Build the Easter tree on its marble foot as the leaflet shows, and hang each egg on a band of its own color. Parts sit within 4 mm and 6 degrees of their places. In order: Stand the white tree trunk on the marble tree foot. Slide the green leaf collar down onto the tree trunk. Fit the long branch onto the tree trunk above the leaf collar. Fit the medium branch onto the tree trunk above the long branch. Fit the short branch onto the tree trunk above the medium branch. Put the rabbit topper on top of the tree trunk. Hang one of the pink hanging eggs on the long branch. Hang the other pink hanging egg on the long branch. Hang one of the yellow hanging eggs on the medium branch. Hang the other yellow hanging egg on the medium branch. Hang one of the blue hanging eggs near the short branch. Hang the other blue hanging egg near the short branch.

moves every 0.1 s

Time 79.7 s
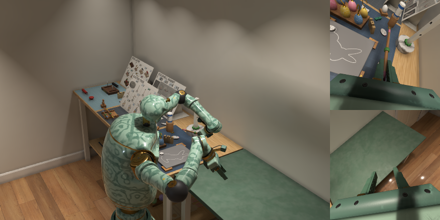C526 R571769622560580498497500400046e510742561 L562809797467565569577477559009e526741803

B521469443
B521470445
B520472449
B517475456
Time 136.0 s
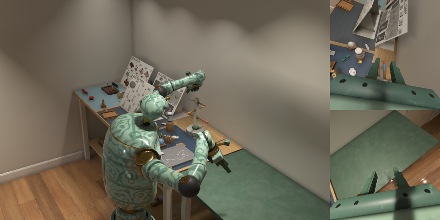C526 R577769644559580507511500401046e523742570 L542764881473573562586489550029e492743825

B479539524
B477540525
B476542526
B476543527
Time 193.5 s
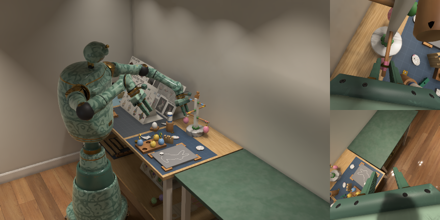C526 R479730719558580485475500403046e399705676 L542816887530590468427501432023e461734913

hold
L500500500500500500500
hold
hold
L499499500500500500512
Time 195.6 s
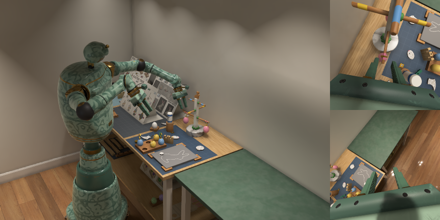C526 R479730719558580485475500403046e399705676 L537804891529590468425501434035e454727922

L485491496506513500500
L482490495506516501500
L481491495506517501503
L482491493507518500500
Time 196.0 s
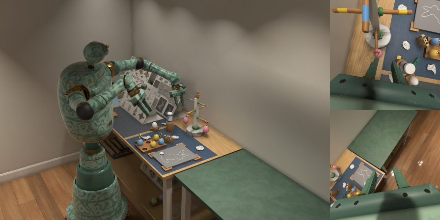C526 R479730719558580485475500403046e399705676 L530800889522593470413505451035e452724925

L483492492507518500500
L485493491506518500500
L486494491506518500500
L486495491506518500500
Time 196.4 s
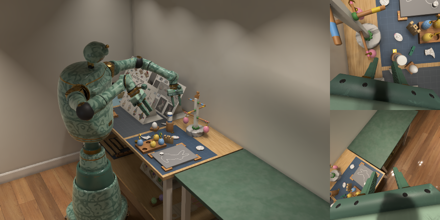C526 R479730719558580485475500403046e399705676 L523797886514596474403508477038e451723926

L487495490506518500503e503494498
L488496489506518500500
L488497489506518500500
L489498488506518500500
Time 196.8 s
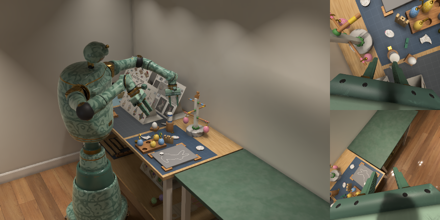C526 R479730719558580485475500403046e399705676 L518795881507598481401509509041e452721925

L490498488505518500500
L490499488505518500500
L490499487505518500503
L490500487505518500500
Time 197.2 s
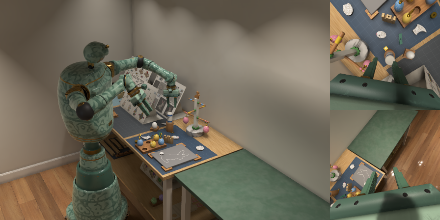C526 R479730719558580485475500403046e399705676 L513794875503599487407507537043e455721922

L491501487505518500500
L491501487505518500500
L491501487505519500500
L491502487505519501500
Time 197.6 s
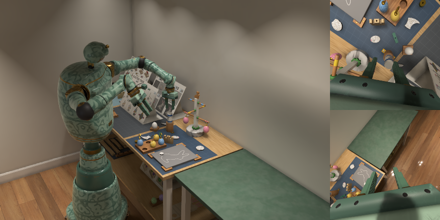C526 R479730719558580485475500403046e399705676 L510795869500600495421503562044e458721919

L491503486505518501500
L491503486505518501500
L491502487504518501503
L491502486504518501500
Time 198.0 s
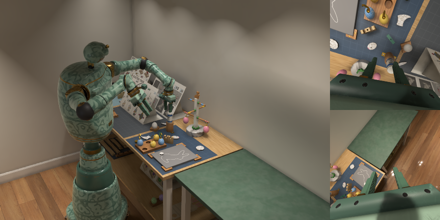C526 R479730719558580485475500403046e399705676 L506796863497600502442497581047e462722915

L492503487504518501500
L492504486504518501500
L491503486505518501500e509498487
L491503487505518502500e510498485
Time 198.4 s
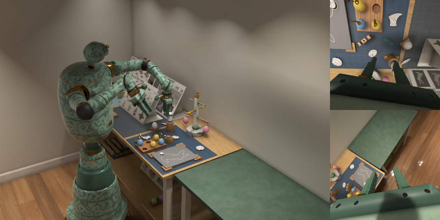C526 R479730719558580485475500403046e399705676 L503798858497600508464491593047e466722909

L492503486504518502503
L491504486504518502500
L491503487505518502500
L491503487505518502500
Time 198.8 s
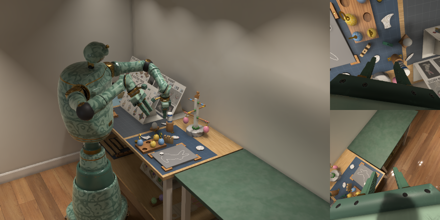C526 R479730719558580485475500403046e399705676 L500799852497599516491483598050e470722903

L492503486504518503500
L492503486504518503500
L491503487504518503500
L491503487505518503503
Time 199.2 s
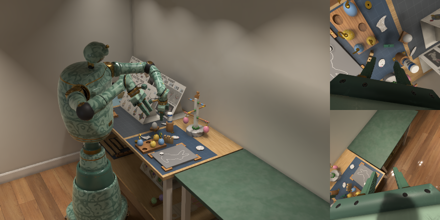C526 R479730719558580485475500403046e399705676 L496801845498597525523477594050e473723896

L491503487505518503500
L492504487505518503500
L492504487505518503500
L491503487504517504500
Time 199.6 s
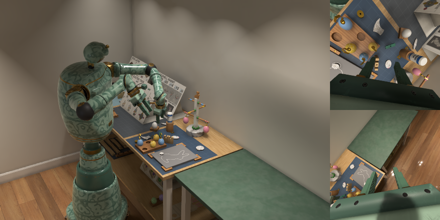C526 R479730719558580485475500403046e399705676 L493802839501595532549472582053e476725887

L491503487504517504500
L492504487505518504500
L492504487505518504500
L491504486505518504500
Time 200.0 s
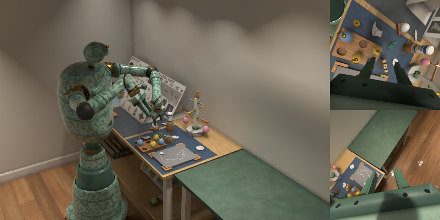C526 R479730719558580485475500403046e399705676 L489804833504592538571471564053e478726879

L491504486505517504500
L492504487505517504500
L492505487505518505500
L492506487505518505500
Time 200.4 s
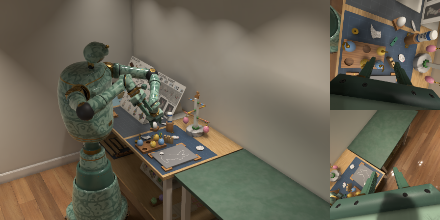C526 R479730719558580485475500403046e399705676 L486806827508589544588473539053e478729869

L492505487505517504500
L492505487506517504500
L492506487506517505500
L493506486505517505500
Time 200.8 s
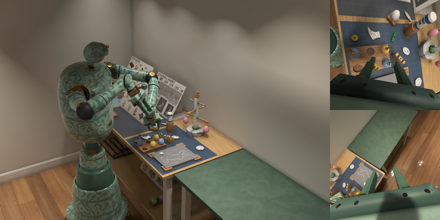C526 R479730719558580485475500403046e399705676 L483809821514586549597478513053e478732860

L493506486505517505500e495512483
L492506486505517505500
L492506487505517505500
L493507487506517505500
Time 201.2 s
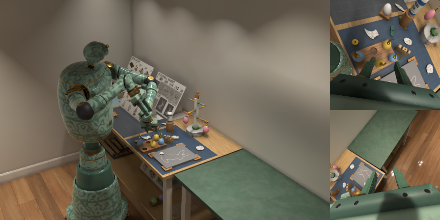C526 R479730719558580485475500403046e399705676 L480811815519584551598485489053e476736852

L493507486506518505500
L492507486505518505500
L492506487505517505500
L493506488505515504500
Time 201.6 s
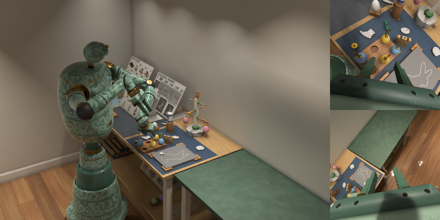C526 R479730719558580485475500403046e399705676 L477815808526581553591497459053e473740845

L494505489505514504500
L496504491503511503500
L497502495502507502500
hold
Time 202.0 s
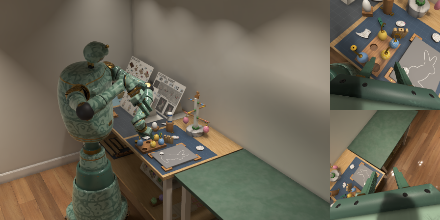C526 R479730719558580485475500403046e399705676 L475816804531579553584504445053e470743840

L500500500
L500500500
hold
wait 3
L502504503
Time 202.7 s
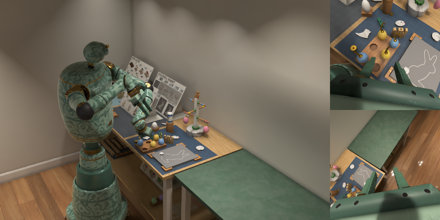C526 R479730719558580485475500403046e399705676 L475816804531579553583504444053e470743840

L504510506
L507517510500501500500
L509523513e496521515
L511526514
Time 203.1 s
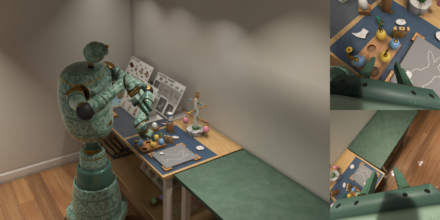C526 R479730719558580485475500403046e399705676 L478824808531579553582505444053e469749844

L511526514500501500500
L509524513
L506519510
L504513506
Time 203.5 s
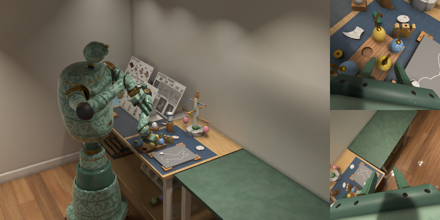C526 R479730719558580485475500403046e399705676 L482834814532579553582505443053e467756848

L502507503
L501503501
hold
hold
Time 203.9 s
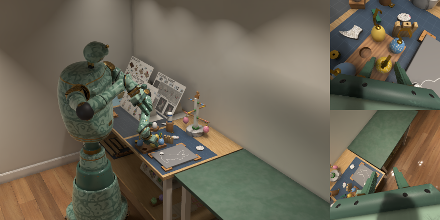C526 R479730719558580485475500403046e399705676 L483836815532579553582505443053e466757849

L499499500499500500497
hold
hold
L500500500500500500497
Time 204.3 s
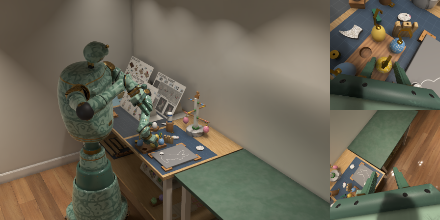C526 R479730719558580485475500403046e399705676 L482836815532579552582505443050e466757849

hold
L500500500500500500497
hold
L500499500500500500497
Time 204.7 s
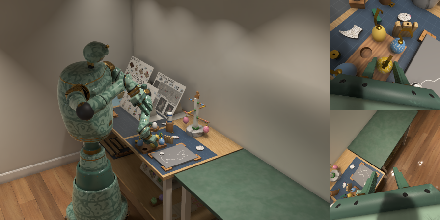C526 R479730719558580485475500403046e399705676 L482836815532579552582505443044e466757849

hold
L500500500500500499497
hold
L500500501500500500497
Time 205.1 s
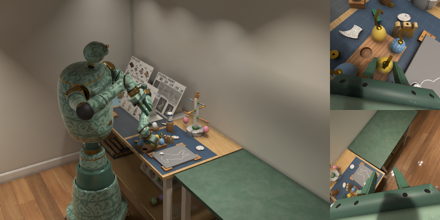C526 R479730719558580485475500403046e399705676 L482836815532579552582504443042e466757849

hold
hold
hold
L500493500
L500485500
